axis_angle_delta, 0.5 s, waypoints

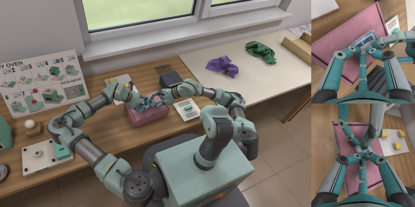R 502 -30 101, 35 69 -64, 86 -50 -6, 0, tips 0 -6 145, 4 3 146, -8 3 146. L 509 16 97, 9 -60 -80, 6 -80 60, 14, tips 0 15 147, 13 -7 147, -13 -8 146. Base. Camera -146 282 975, 56 -29 -77, -40 -92 6

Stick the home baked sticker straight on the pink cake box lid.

right position: -0.1 0.0 -0.3; gripper: 2.1; thumb: 0.0 1.8 -1.2; index: -2.4 -1.5 -2.0; middle: 2.4 -1.3 -1.9
left position: 0.1 -0.1 -1.9; rotation: -0.41 -0.73 0.55 0.1; gripper: 1.5; thumb: 0.0 0.0 0.0; index: 0.1 -0.1 0.0; middle: 0.0 0.0 0.1
base: 0.0 0.0 0.0
